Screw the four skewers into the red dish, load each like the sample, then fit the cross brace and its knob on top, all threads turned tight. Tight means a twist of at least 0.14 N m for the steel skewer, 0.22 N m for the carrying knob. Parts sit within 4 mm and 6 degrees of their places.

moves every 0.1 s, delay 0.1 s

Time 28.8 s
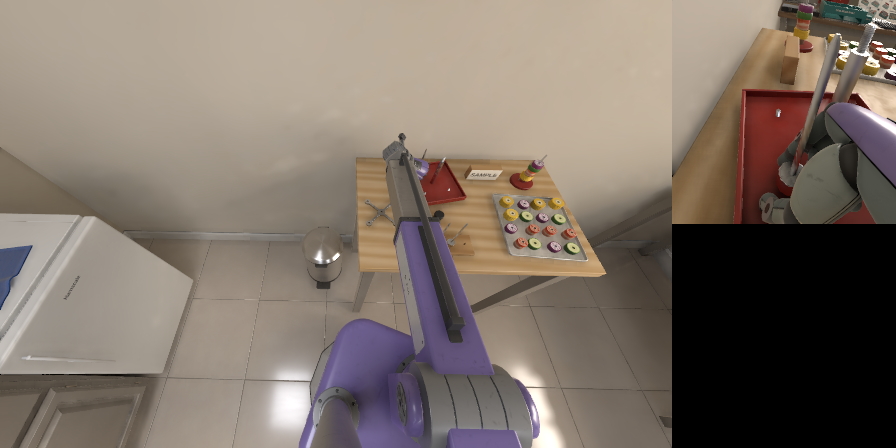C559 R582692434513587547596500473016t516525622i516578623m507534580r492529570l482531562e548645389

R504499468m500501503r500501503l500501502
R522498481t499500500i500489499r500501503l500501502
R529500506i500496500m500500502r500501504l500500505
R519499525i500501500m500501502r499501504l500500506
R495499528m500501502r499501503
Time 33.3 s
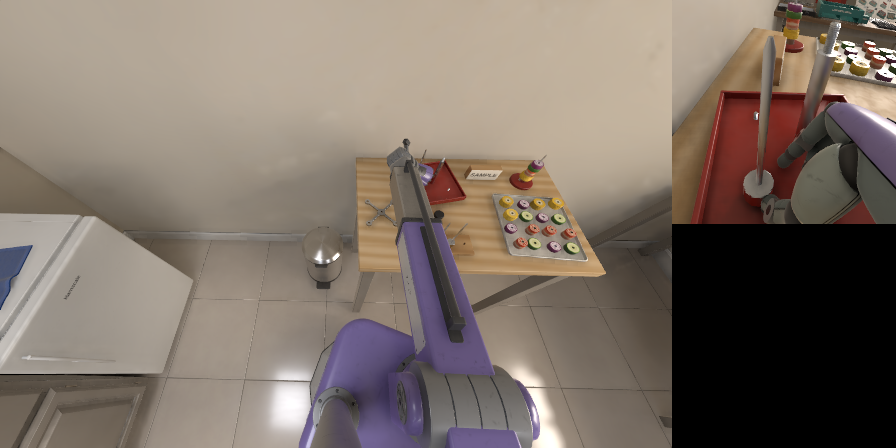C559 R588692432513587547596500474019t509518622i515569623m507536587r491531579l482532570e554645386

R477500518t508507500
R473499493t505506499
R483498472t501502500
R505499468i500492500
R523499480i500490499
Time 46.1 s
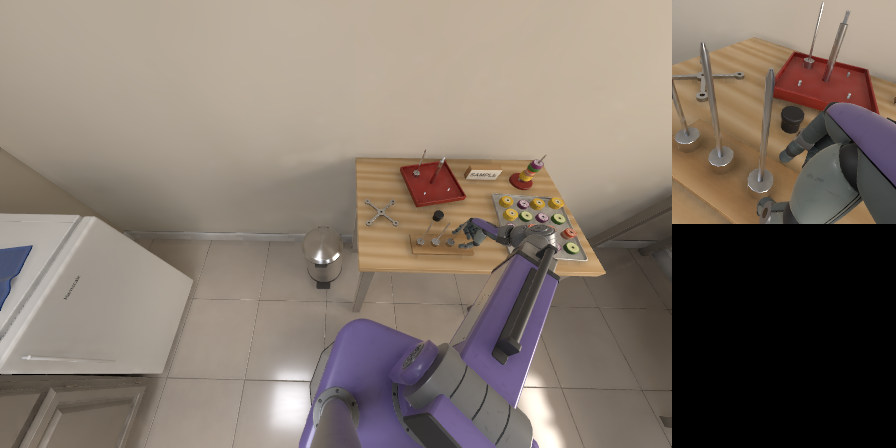C559 R607688350452587492484500599021t515520622i515575623m506536587r492532578l482532570e622640310

hold
hold
hold
R499500500
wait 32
R496505499
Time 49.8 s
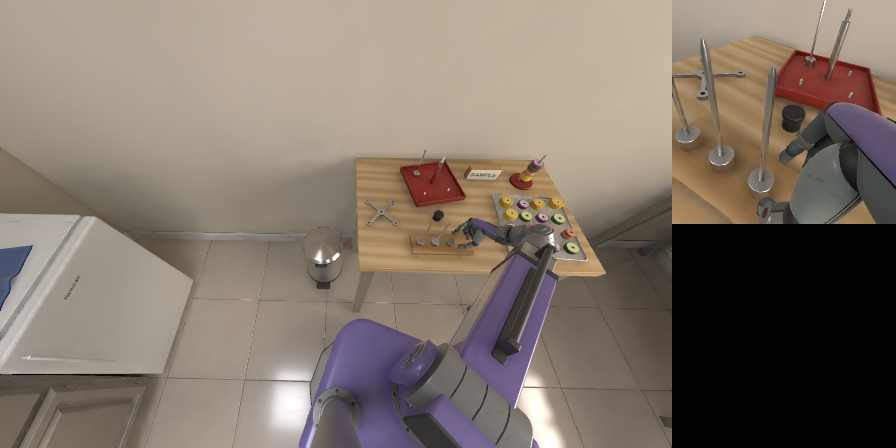C559 R607688350452587492484500599021t515520622i515575623m506536587r492532578l482532570e621640310

R491510498t500504500i500496500
R489513497
R491511497
R495506498
R498502499
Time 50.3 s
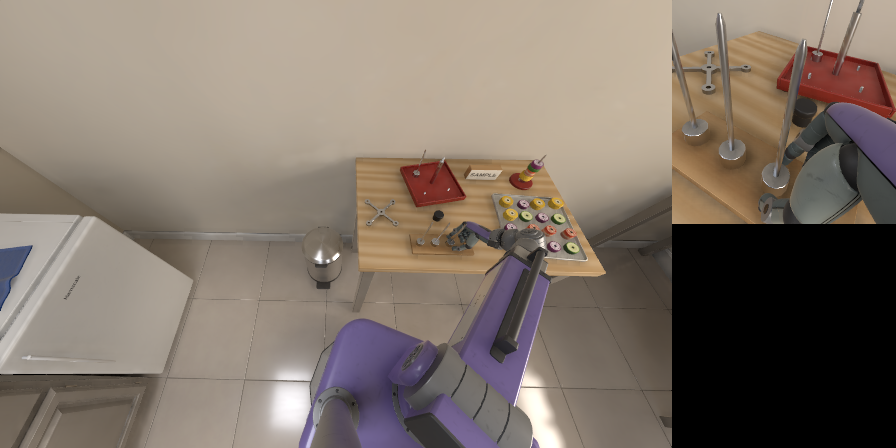C559 R603693349452587492484500599015t515523622i515571623m506536587r492532578l482532570e618644309

hold
Rt500503500i501493500
Rt500505500i501491499
hold
Rt500505500i499500500
Rt500505498i500497499
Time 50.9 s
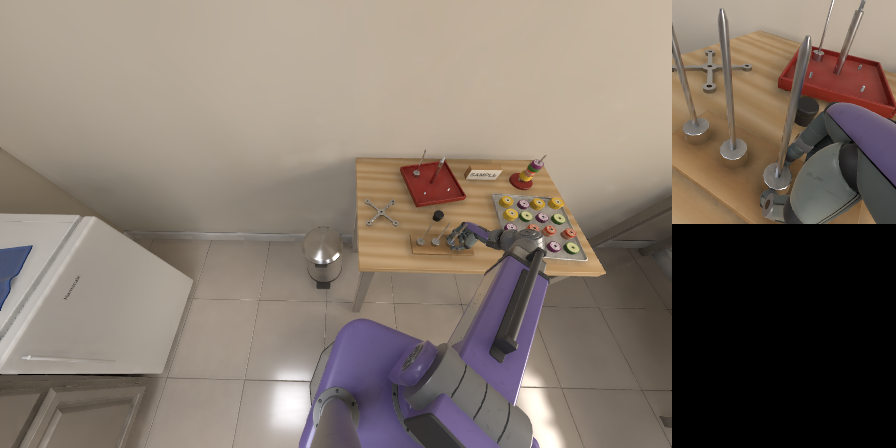C559 R603693350452587492484500599009t515527623i515567623m506536587r492532578l482532570e618644309

Rt501513495i502487497m500499497r500499496l501500497
Rt502520492i504476494m500498496l501499496
Rt502522492i504475493m500498496r500499496l502499496
Rt502522492m500498496r500499496l502499496
Rm500498496r500499496l502500496
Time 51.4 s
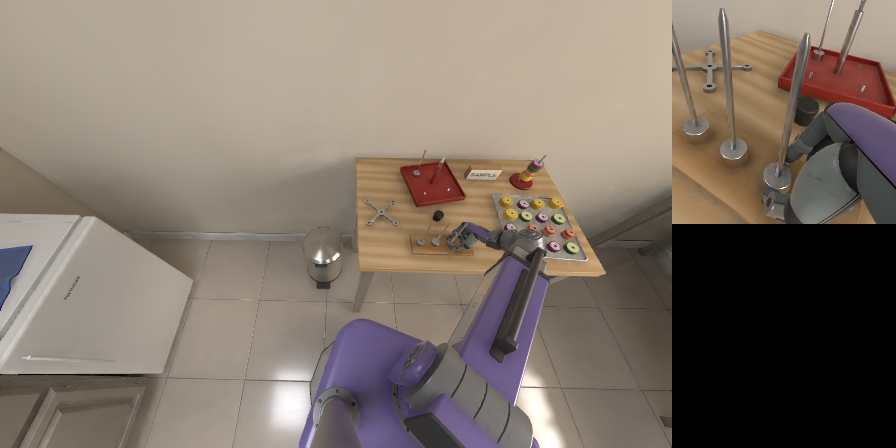C559 R603693350452587492484500599005t515529622i516564623m506534582r492530574l483531565e618644309

Rt502515495i502484496m500499496r500499496l501499496
Rt502509497i501491498m500499496r500499496l501499496
Rm500499496r500499496l500499496
R500498500m500499496r500499496
R500490500m501499496r500499496
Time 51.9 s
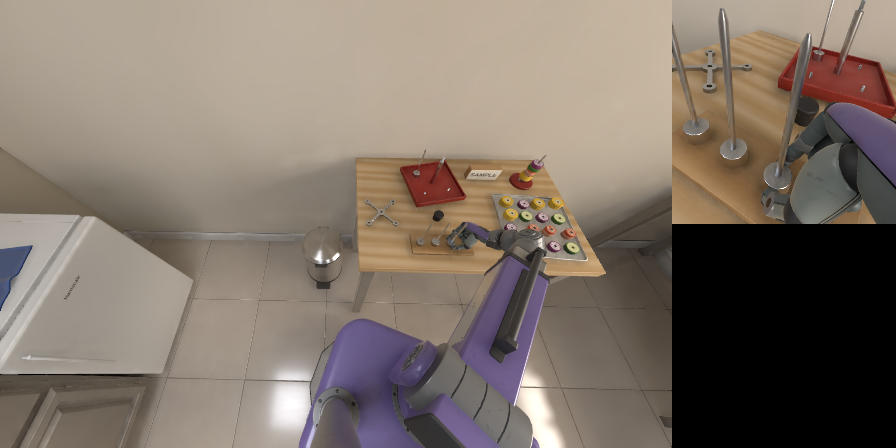C559 R603693350452587492484500599005t515528622i516565623m506532576r492529568l484530559e618644309

R499481502m501499496r500500496l500501499
R497474513500503500500
R494472526500506500500t501511497i501489498m500500497r500500496l500501499
R492476540500509500500t501514496i501487497
R490481548501511500500t502516495i502484496
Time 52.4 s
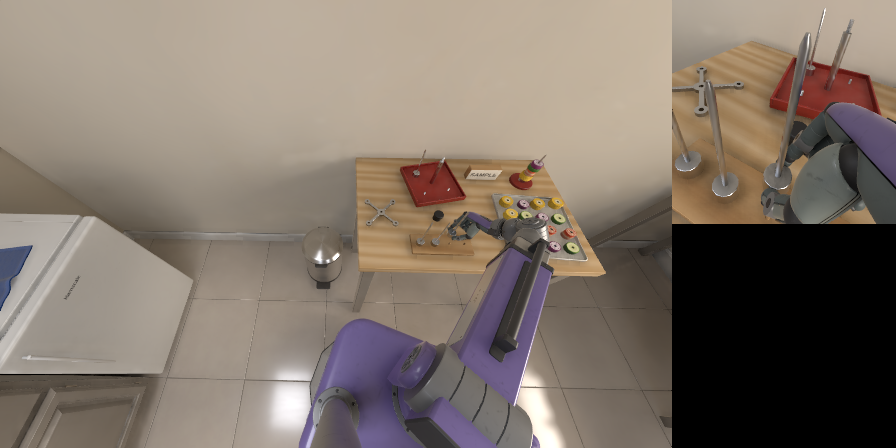C559 R601682361452588496492501600005t515528622i515564623m507532571r492529564l483531557e615635316

R489487553501512500500t502519494i503481495m500501499
R488491554501513501500t502521492i503480494
R488494554501514501500t503523491i504478493
R488497554501514500500
R488501554501513500500
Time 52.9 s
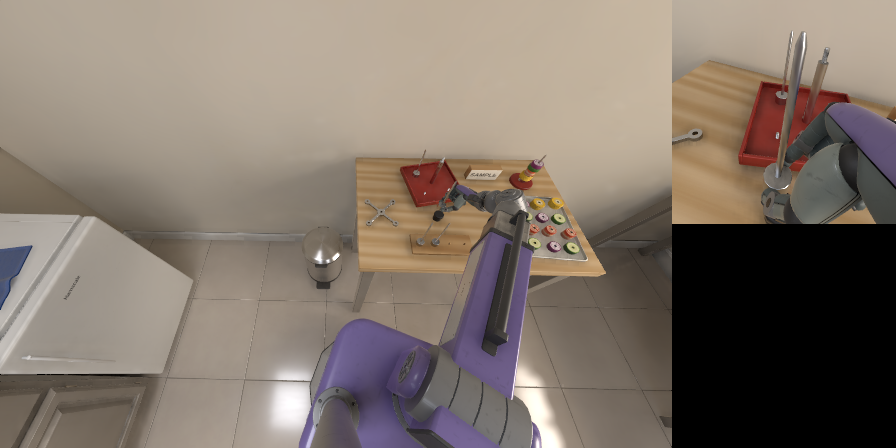C559 R595678386452587505512501599004t515528621i517564623m507533570r492529564l483531556e606632334

R489505552501512500500i502478493
R490511546501510500500
R492516536501508500500
R496519521
R499518508500503500500
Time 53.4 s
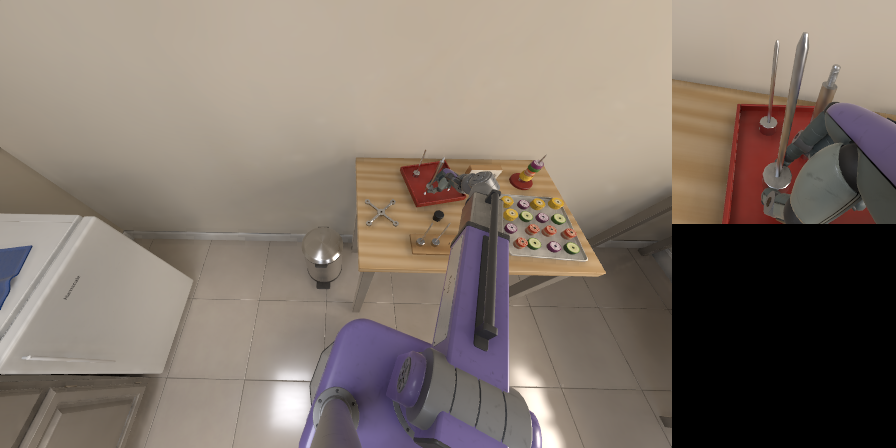C559 R591685406453587513526500597004t515529621i517564623m507533570r492529564l483531556e600637350

R500512501
R500504499
R500499499501500499500
hold
hold
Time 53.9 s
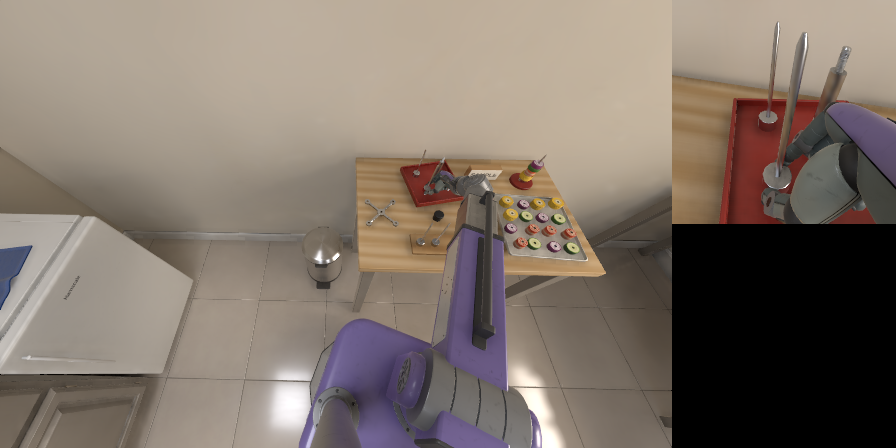C559 R591688407454588513527500596004t515529621i517564623m507533570r492529564l483531556e599640350

R501499499
R501500498
R501501498
R501503498
R501504499
R501504499
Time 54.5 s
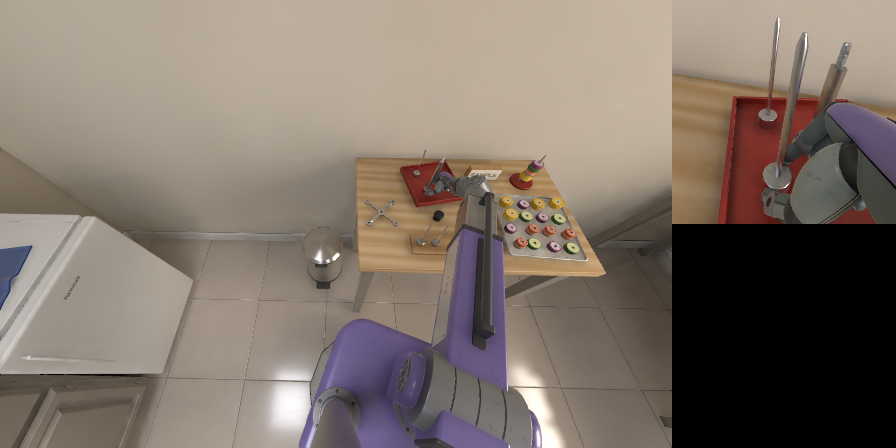C559 R591689406454588513527500596004t515529621i517564623m507533570r492529564l483531556e600641350

R500504499t504523492
R500504499
R500504499
R500503499
R500502499
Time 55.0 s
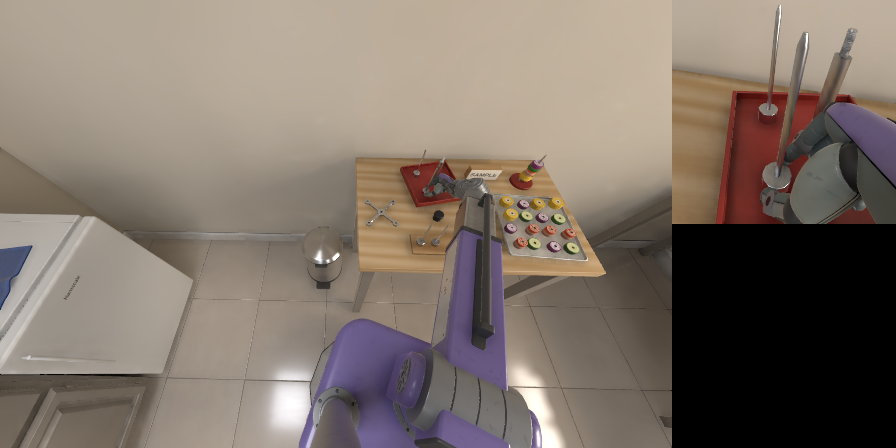C559 R591692406454588513527500596004t516529622i517564623m507533570r492529564l483531556e600644350

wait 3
Rt503517494i502482495
R500498499t501506499i500494499r500500499
R500497499t500499500i500501500r500500499
R499497498r499500500
R491499492r499500500
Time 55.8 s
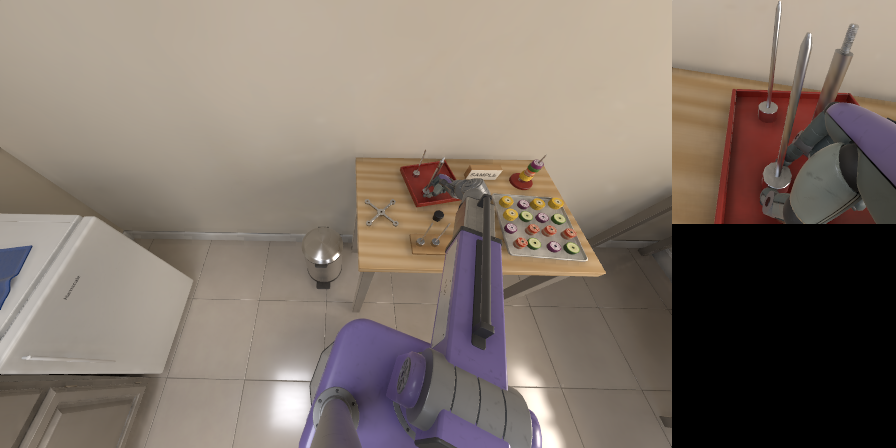C559 R591692406454588513527500596007t516527622i517566623m507533570r492529564l483531557e599644350

R485501486t500499500i501500500r500500499
R500501484i500499500r501500500
R522501487t500498500i500494499
R530500504i499488499
R519500521i500484498
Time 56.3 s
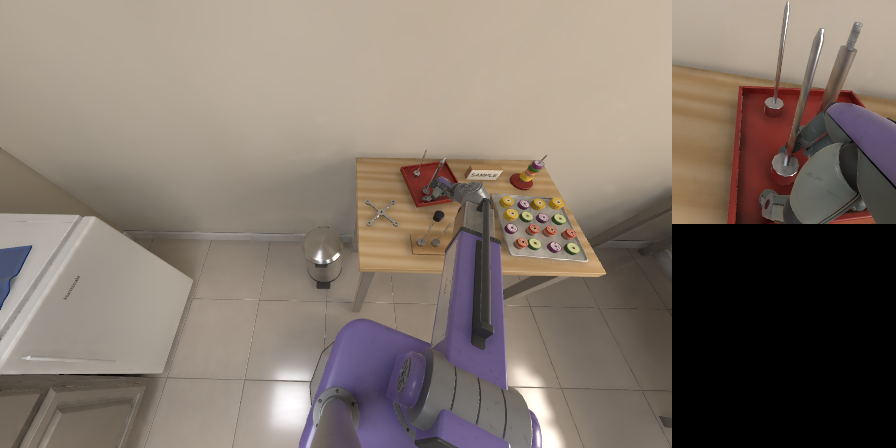C559 R594692403454588513527500596011t516526622i516571623m507533570r493529565l483531557e602644347

R493499526m500500502r499500501l500500501
R474499516t500499500i500501500m500500506r499501505l500500506
R470499492i499504501m500500507r499501505l500500505
R480501476t508508500m499502508r499501505l500501504
R506500471t504507499m499501503r500501503l500500502
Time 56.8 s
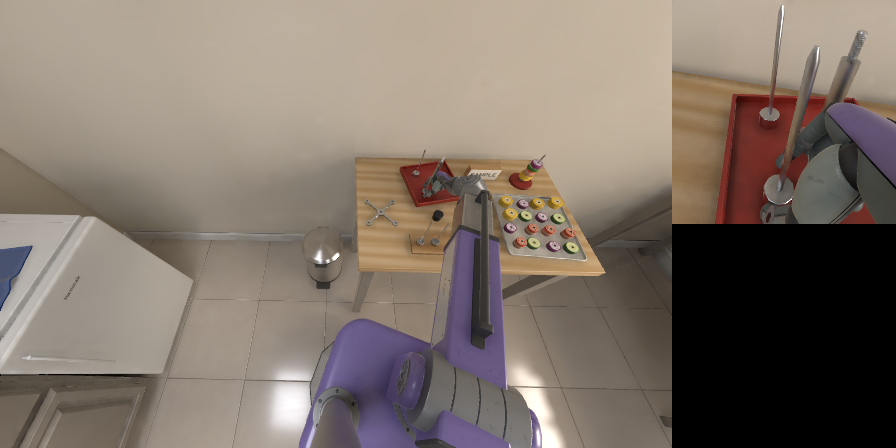C559 R587692408454588513527500596013t514522622i516568623m507533576r492529570l483531561e596644349

R527499481t500502500i499501500m500501503r500501503l500500502
R532500503m500501504r500501503l500500502
R519499522i499486499r500500503l500501505
R493499527i500494500r500500503l500501505
R474499516i500499500m500501503r500500503l500501505
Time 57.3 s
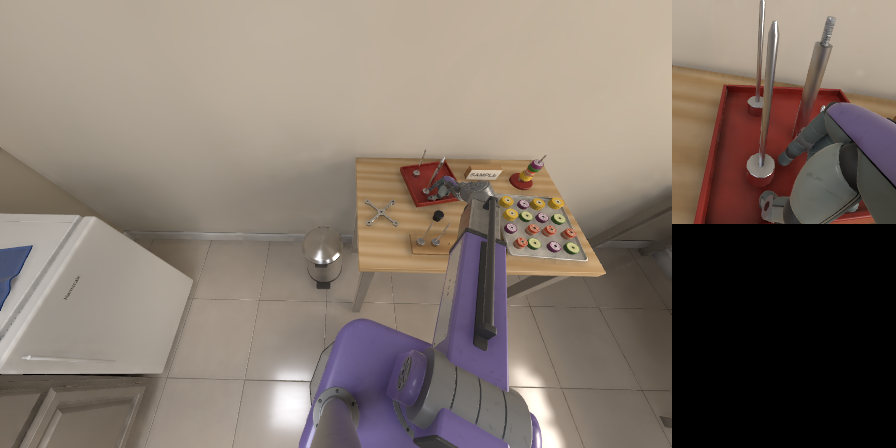C559 R595692408453588513527500596011t515525622i515568623m507535582r492530575l482531566e603644353

R470499493i500502500m500501503
R480500476t509508500
R506500472t505507499
R527499481t501502500r500501500l500500501
R532500503
